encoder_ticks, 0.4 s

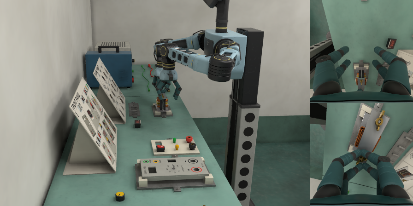R joints 75 27 -82 116 79 -98 66, 363 -36 115, 0 -1 -100, 93 38 0, 0, tips 19 -6 131, 19 5 131, -19 9 130, -19 -2 128. L joints 78 70 -74 132 -90 96 60, 364 236 161, 0 0 -100, 100 -1 0, 55, tips 19 36 131, 19 -35 131, -19 -35 131, -19 36 131. Torso joints 728. Base. Camera 581 1778 635, -9 -95 -31, -100 10 1
2904,2356,1118,3373,2942,938,2794,0,19,-6,131,19,5,131,-19,9,130,-19,-2,128,2938,2848,1206,3546,1023,3142,2736,55,19,36,131,19,-35,131,-19,-35,131,-19,36,131,728,0,0,2048

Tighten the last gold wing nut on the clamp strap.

2890,2352,1137,3366,2934,926,3258,0,19,3,126,19,-9,124,-19,0,125,-19,5,125,2941,2848,1209,3546,1029,3146,2736,56,19,36,131,19,-36,131,-19,-36,131,-19,36,131,725,0,0,2048
